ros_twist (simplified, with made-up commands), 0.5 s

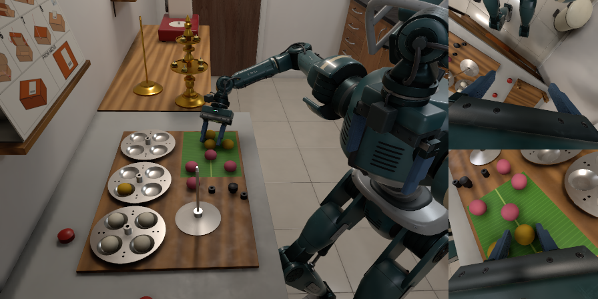R 319 -477 38, 48 48 -74, 70 -71 0, 52. L 309 170 391, 0 0 -100, 0 100 0, 110. Base. Camera 740 453 729, -37 -72 -58, -90 44 3

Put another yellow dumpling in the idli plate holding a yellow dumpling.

right_twist: {linear: {x: 0.000, y: -0.001, z: -0.001}, angular: {x: -0.01, y: 0.02, z: 0.00}}
right_gripper: {position: 0.035}
left_twist: {linear: {x: 0.000, y: 0.000, z: 0.000}, angular: {x: 0.00, y: 0.00, z: 0.00}}
left_gripper: {position: 0.110}
cmd_vel: {linear: {x: 0.000, y: 0.000}, angular: {z: 0.000}}
